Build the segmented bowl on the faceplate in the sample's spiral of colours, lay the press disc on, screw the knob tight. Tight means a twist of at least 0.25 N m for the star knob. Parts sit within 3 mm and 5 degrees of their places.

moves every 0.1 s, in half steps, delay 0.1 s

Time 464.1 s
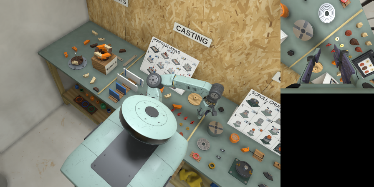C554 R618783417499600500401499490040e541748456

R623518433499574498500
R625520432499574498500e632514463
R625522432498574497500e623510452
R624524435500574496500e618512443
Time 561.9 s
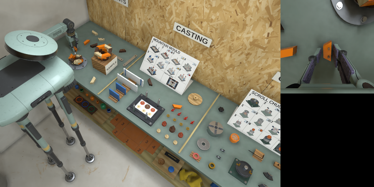C554 R365822608500600500430500428035e313765534

hold
R500500500500500500478
hold
R500502500
hold
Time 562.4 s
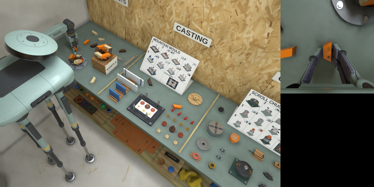C554 R365823608500600500430500428027e313765534

hold
hold
hold
hold
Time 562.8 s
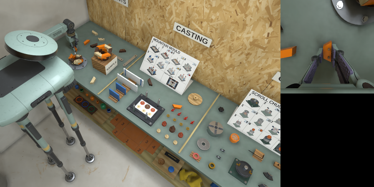C554 R365823608500600500430500428023e313765534

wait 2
R500488500
R500470500
R501438497500496500500
R505412492500488500500
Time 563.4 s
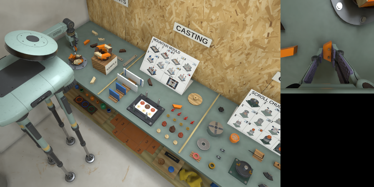C554 R365817608500600500431500428023e314762534

R512398478500470500500
R521404466500450500500e508452483
R526420455500436500500e503470486
R527436453499432498500e497492492
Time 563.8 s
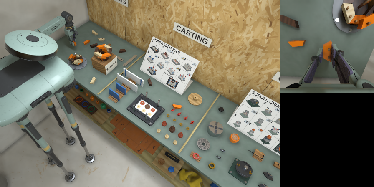C554 R368799603500600501451500413023e316753531

R527450453497428499500e497494492
R527460453497428499500e499490491
R529466452498428501500e499490491
R527470453500430500500e497496492
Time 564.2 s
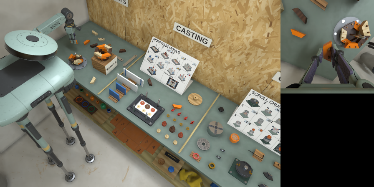C554 R375788592500600500505500400023e315751528

R527472453500428500500e496504498
R527476453499428498500e497504499
R528480454499428498500e499500498
R527484453497428499500e501496497
